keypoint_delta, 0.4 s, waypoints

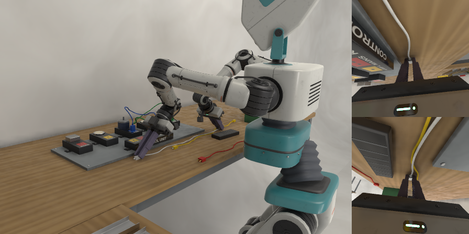R 246 457 1572, 47 71 53, -75 0 66, 12. L -132 457 1153, -47 71 -52, 74 0 -67, 13. Base. Camera 474, 1 25 97, 100 -3 0

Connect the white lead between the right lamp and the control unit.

R500495500491499508509499492 L500496501491499508510499490 B500500500
